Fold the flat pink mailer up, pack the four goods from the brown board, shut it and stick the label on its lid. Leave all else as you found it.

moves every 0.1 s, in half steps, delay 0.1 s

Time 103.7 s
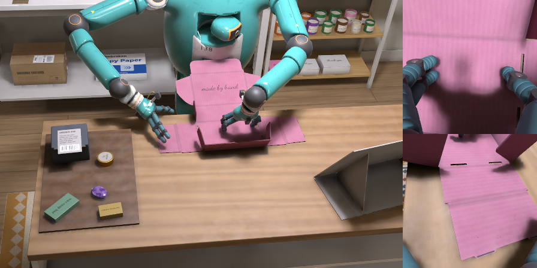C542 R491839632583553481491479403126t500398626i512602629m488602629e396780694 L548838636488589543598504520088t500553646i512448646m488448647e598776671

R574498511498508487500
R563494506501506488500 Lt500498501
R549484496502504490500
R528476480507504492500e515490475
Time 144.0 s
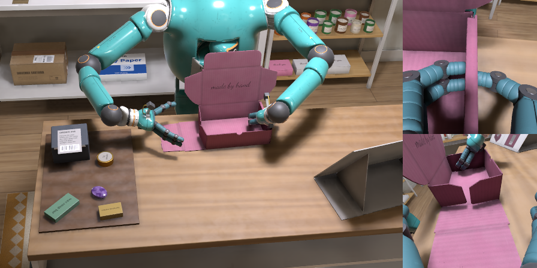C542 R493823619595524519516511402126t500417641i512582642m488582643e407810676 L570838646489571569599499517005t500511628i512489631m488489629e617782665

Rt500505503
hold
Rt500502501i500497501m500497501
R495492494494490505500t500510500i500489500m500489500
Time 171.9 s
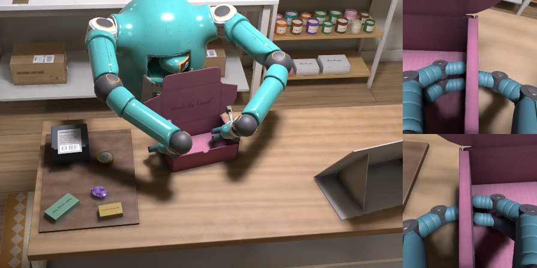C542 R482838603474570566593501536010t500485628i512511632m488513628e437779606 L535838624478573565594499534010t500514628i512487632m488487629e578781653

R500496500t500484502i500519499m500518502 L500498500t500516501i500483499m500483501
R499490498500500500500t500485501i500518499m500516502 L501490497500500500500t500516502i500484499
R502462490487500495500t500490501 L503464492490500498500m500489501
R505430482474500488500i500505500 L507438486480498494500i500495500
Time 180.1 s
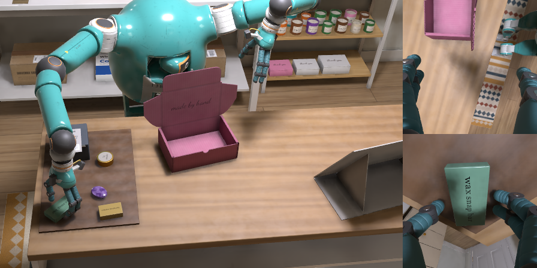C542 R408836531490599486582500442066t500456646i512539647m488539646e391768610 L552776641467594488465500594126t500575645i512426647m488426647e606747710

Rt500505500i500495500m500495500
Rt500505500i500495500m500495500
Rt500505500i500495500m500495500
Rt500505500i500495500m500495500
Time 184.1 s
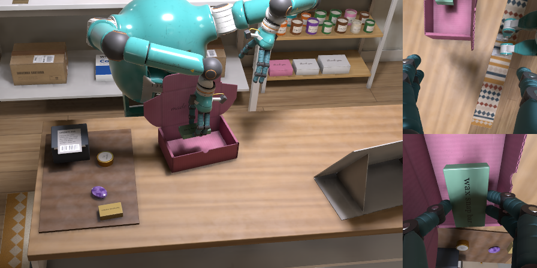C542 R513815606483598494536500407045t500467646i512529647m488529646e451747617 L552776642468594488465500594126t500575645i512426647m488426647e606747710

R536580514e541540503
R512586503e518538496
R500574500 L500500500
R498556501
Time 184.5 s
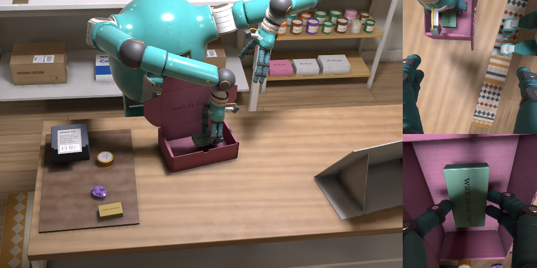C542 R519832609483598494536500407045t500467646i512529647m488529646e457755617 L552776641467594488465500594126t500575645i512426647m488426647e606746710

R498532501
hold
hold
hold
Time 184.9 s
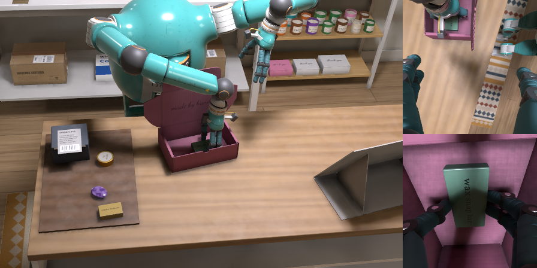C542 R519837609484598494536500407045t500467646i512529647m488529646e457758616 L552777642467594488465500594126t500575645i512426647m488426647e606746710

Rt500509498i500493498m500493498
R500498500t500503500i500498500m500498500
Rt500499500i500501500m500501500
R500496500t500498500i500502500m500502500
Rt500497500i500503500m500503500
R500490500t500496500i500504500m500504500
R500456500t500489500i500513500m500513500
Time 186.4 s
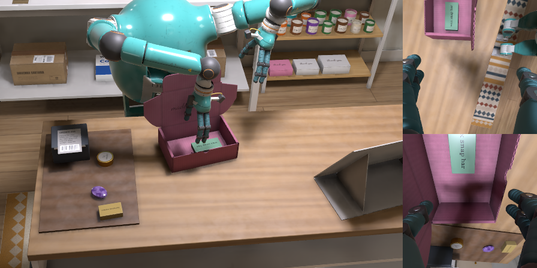C542 R502812598485599492544499410104t500439646i512560647m488560647e434744613 L552777641467594488465500594126t500575645i512426647m488426647e606747710

R405492450500480500500e408494493
R413496442501468502500e415506494
R420494430501454502500e425512496
R428496419501444502500e437516497
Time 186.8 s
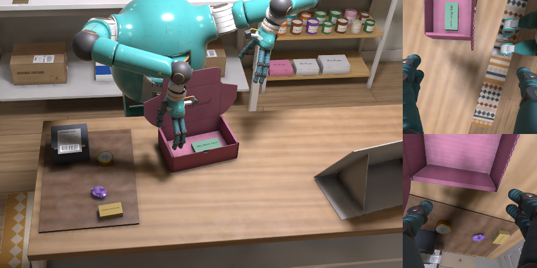C542 R482810586487599489562500421104t500439646i512560647m488560647e416744612 L552776642467594488465500594126t500575645i512426647m488426647e606746710

R433498415501438502500e442518499
R436496413500434500500e451518499
R435498411500434500500
R434508412501438502500
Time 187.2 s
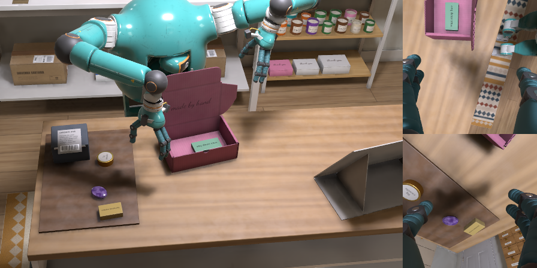C542 R470810570492599485587500452104t500439646i512560647m488560647e407747612 L552776641467594488465500594126t500575645i512426647m488426647e606746710

R438512412498442501500
R436520413500446500500
R436520413500446500500
R436520413498446501500e502528490
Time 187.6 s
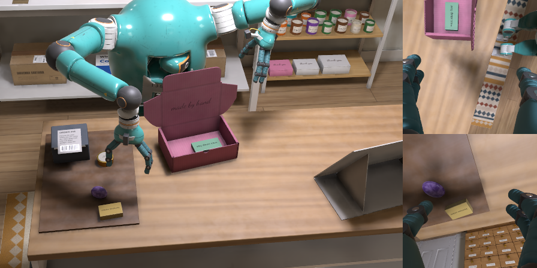C542 R454813549500599484600500497104t500439646i512560647m488560647e400756610 L552776642467594488465500594126t500575645i512426647m488426647e606747710

R442520419498450501500e515526489
R465510450498468501500
R488504484
hold
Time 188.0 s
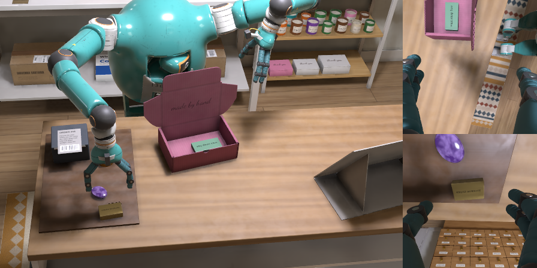C542 R445816535504599484597500526104t500439646i512560647m488560647e402760608 L552777641468594488465500594126t500575645i512426647m488426647e606746710

hold
R502530481500498500500t500505500i500497500m500496500
R504560467t500506500i500496500
R503576470m500495500
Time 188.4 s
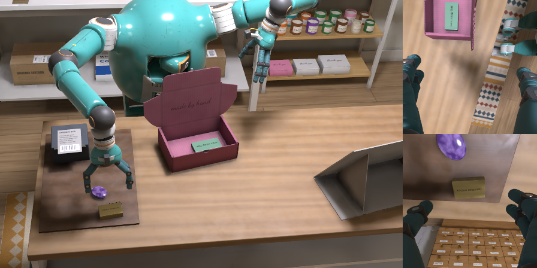C542 R445818534504598483596500526103t500439646i512559647m488559647e403761608 L552776642468594488465500594126t500575645i512426647m488426647e606746710

R502568481500498500500i500496500m500495500
R501560493i500496500m500495500
R499548498t500501500i500496500m500495500
R500528500t500502500i500496500m500495500
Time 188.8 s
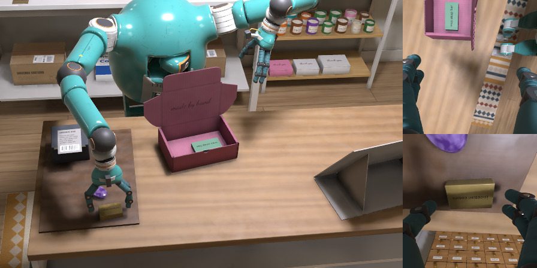C542 R445834529505599484596500528092t500444646i512554647m488552647e408771605 L552776642468594488465500594126t500575645i512426647m488426647e606746710

Rt500503500i500496500m500495500
Rt500504500i500496500m500495500
Rt500504500i500496500m500495500
Rt500503500i500496500m500495500
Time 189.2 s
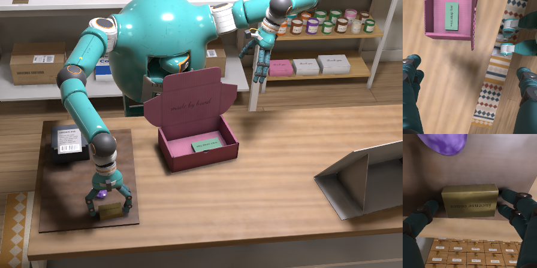C542 R445836529505599484596500528083t500448646i512550647m488547647e408772605 L552776642467594488465500594126t500575645i512426647m488426647e606746710

Rt500503500i500495500m500495500
Rt500503500m500495500
Rt500504500i500495500m500495500
Rt500504500i500495500m500495500
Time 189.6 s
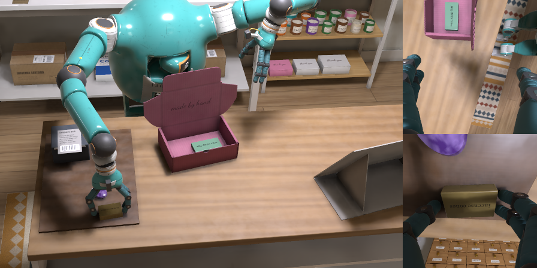C542 R445836529505599484596500528076t500451646i512545647m488542647e408772605 L552777641467594488465500594126t500575645i512426647m488426647e606746710

Rt500504500i500495500m500495500
Rt500504500i500495500m500495500
Rt500499500i500495500m500500499
Ri500495500m500501500
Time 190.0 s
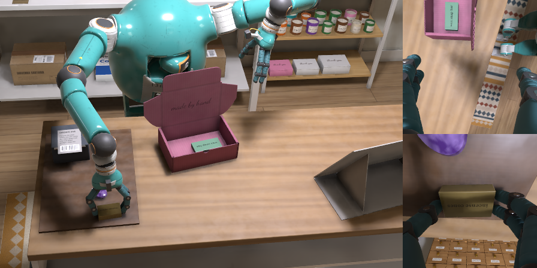C542 R445836529505599484596500528068t500453646i512539647m488538646e408772605 L552777641467594488465500594126t500575645i512426647m488426647e606747710

Rt500502500i500499500m500498500
Rt500508500i500497500m500495500
Rt500513499i500494499m500491499
R500494500t500513499i500492499m500491499
R502462504500502500500i500491499m500490499
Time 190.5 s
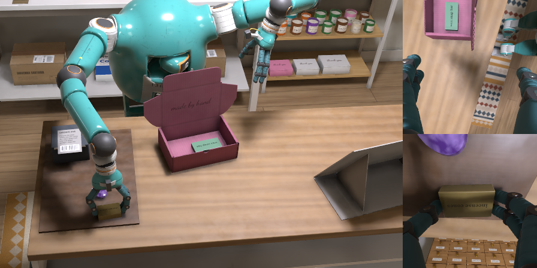C542 R445836529505599484596500528065t500455646i512538647m488537647e408772605 L552777641467594488465500594126t500575645i512426647m488426647e606747710

R508428512500506500500t500512499i500490499e494454510
R522416536500520500500m500490499
R536426561500532500500
R540446570500538500500
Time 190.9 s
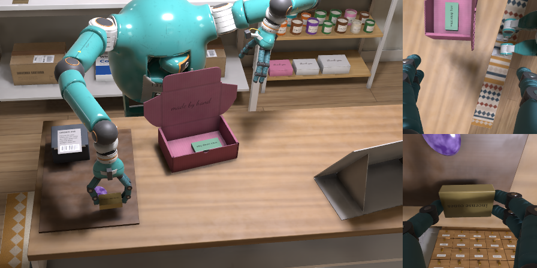C542 R447824533504599483598500521065t500456646i512538647m488537647e406764607 L552776641467594488465500594126t500575645i512426647m488426647e606746710

R537462569500540500500
R537480564500540500500
R536492561500540500500
R536498561502540499500e507478505
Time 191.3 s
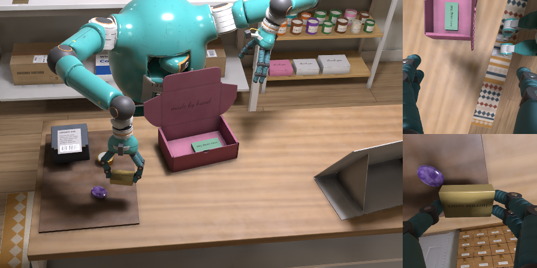C542 R456815549498598482599500489064t500456646i512538647m488537647e402755610 L552777641467594488465500594126t500575645i512426647m488426647e606746710

R536496561502540499500e508476507
R536496561500540500500
R536498561500540500500
R537494560500540500500
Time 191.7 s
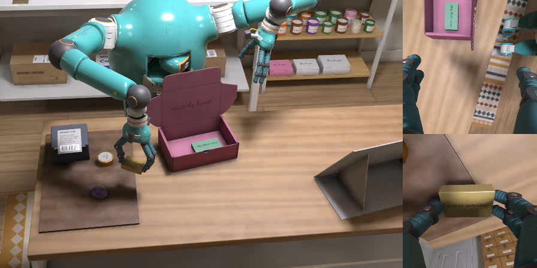C542 R464815562493598484592500461064t500456646i512538647m488537647e404750611 L552777641467594488465500594126t500575645i512426647m488426647e606747710

R536498561502540499500
R536496561500538500500
R536496561500540500500e522480505
R536496561502540499500e529480504
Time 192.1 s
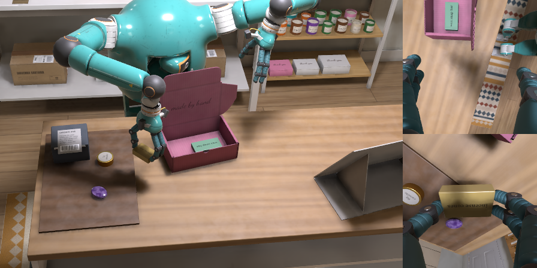C542 R471814576489598486577500436064t500456646i512538647m488537647e409747611 L552777641467594488465500594126t500575645i512426647m488426647e606747710

R536496561502540499500
R540498561500538500500
R550498558499538498500
R569504556500538500500
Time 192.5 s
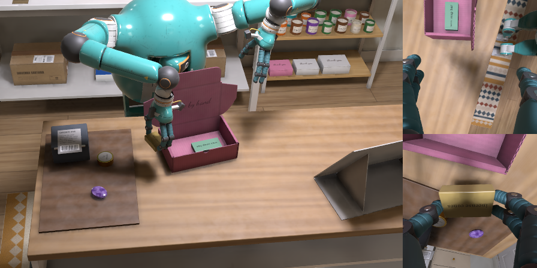C542 R479813589485598490555500417064t500456646i512538647m488537647e417744612 L552777641468594488465500594126t500575645i512426647m488426647e606747710

R586512554500534500500e583498502
R581536544500522500500e579508502
R563562530500512500500e567526497
R535582517e538538491
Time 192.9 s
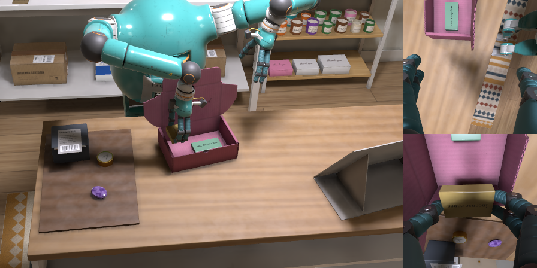C542 R495819599483598494537500407064t500456646i512538647m488537647e433747612 L553777642467594488465500594126t500575645i512426647m488426647e606746710

R511584504e519538489
R498578501e506538488
R500554500e505530491
R500528500e505516496
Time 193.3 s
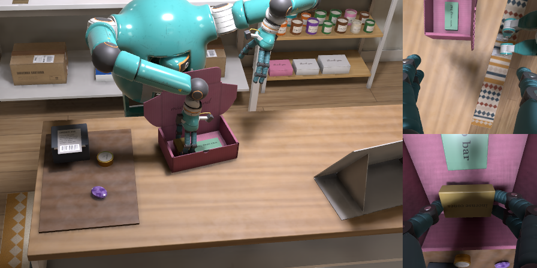C542 R498835601483598494536500407064t500456646i512538647m488537647e437754609 L552777641468594488465500594126t500575645i512426647m488426647e606746710

Re499506498
hold
R500500500
hold
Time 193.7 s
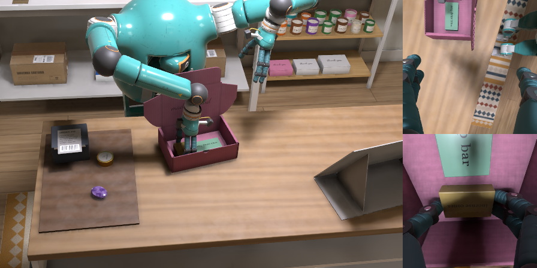C542 R498837601484598494536500407064t500456646i512538647m488537647e437755609 L552776641467594488465500594126t500575645i512426647m488426647e606746710

hold
R500498500t500506499i500496499m500495499
R500496500t500499500i500499500m500499500
Rt500499500i500502500m500502500
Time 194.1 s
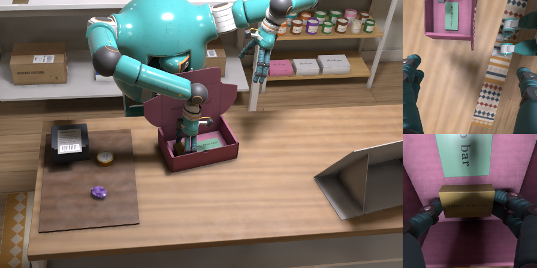C542 R498837601484598494536500407066t500455645i512538647m488537647e437755609 L552777641467594488465500594126t500575645i512426647m488426647e606746710

R500496500t500498500i500503500m500503500
Rt500497500i500504500m500504500
R500490500t500492500i500510500m500511500
R500460500t500490500i500513500m500513500
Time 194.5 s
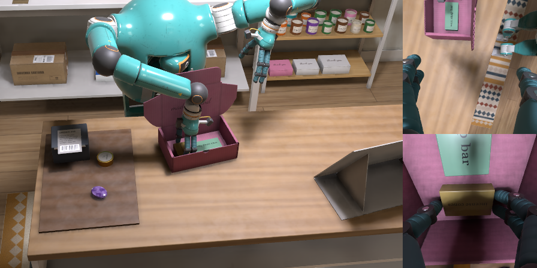C542 R498837601484598494536500407072t500452646i512541647m488540647e437755609 L552777641467594488465500594126t500575645i512426647m488426647e606746710

R499426498t500495500e488458512 Le500502500
R492408493t500499500e483450515
R482410486
R464428471501500497500
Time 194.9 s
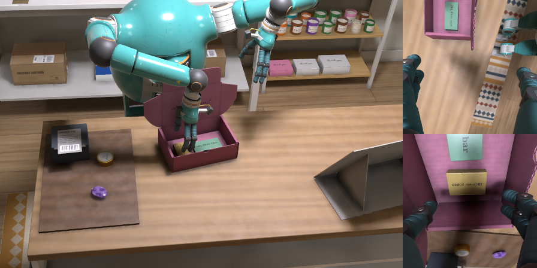C542 R496818599484598494536500407090t500445646i512553647m488552647e433745612 L553776642467594488465500594126t500575645i512426647m488426647e606746710

R442454457
R424468448503500496500
R416480449502500495500e417496502
R408492455502500495500e411502505
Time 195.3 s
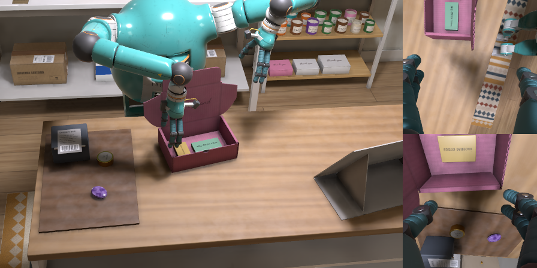C542 R482811589487599495536500407090t500446646i512553647m488552647e417744612 L552777641467594488465500594126t500575645i512426647m488426647e606746710

R405498463503500492500e407506509
R404498479503500492500e403508515
R401502496505500491500e398508524
R400506508505500491500e398508533
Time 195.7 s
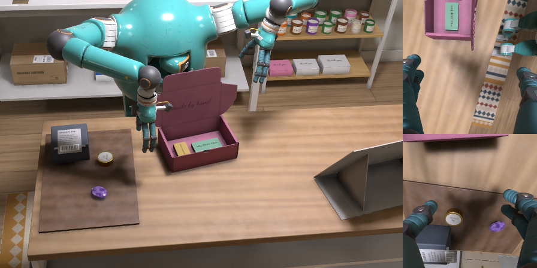C542 R461810584493600497536500407090t500446646i512553647m488552647e396745615 L552777641467594488465500594126t500575645i512426647m488426647e606746710

R402514513503500492500
R406528516503500492500
R412532515504500494500
R445524511503500496500
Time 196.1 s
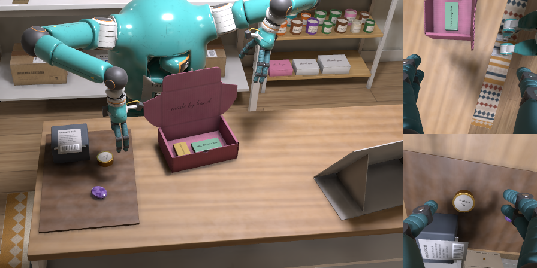C542 R441815587500600500536500407090t500446646i512553647m488552647e376749624 L552777641467594488465500594126t500575645i512426647m488426647e606746710

hold
hold
hold
hold
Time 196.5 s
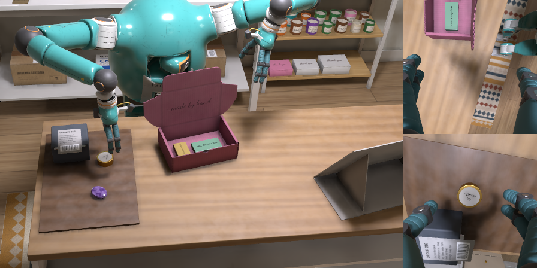C542 R439816588500600500536500407090t500446646i512553647m488552647e374750625 L553777641467594488465500594126t500575645i512426647m488426647e606746710

R498500501
R490516498t500508500i500496500m500495500
R476544492
R472566489i500496500m500495500
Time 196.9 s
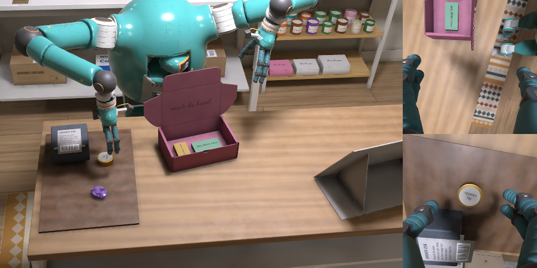C542 R436821587500600500536500407082t500451646i512551647m488549647e372752625 L553777642467594488465500594126t500575645i512426647m488426647e606746710

R479572492t500501500i500496500m500495500
R490564498i500496500m500495500e501516493
R497552499t500501500i500496500m500495500e504508494
R500536500t500502500i500496500m500495500
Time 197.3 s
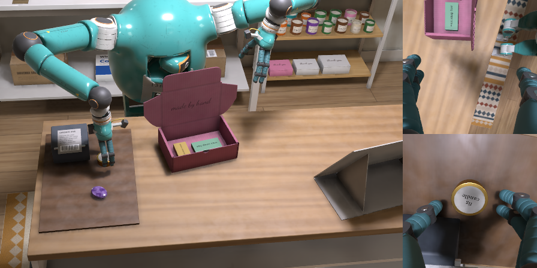C542 R434834586500600500536500407076t500452646i512546647m488544647e372755624 L552776641467594488465500594126t500575645i512426647m488426647e606746710

R500518500t500503500i500495500m500495500
Rt500503500i500495500m500495500
Rt500503500i500495500m500495500
Rt500504500i500495500m500495500
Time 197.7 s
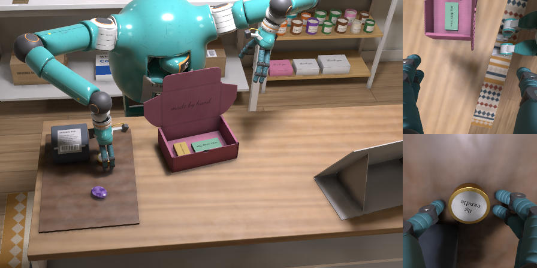C542 R434836586500600500536500407067t500456646i512541647m488538647e372756624 L552776642467594488465500594126t500575645i512426647m488426647e606746710

Rt500505500i500495500m500495500
Rt500505500i500495500m500495500
Rt500505500i500495500m500495500
Rt500505500i500495500m500495500
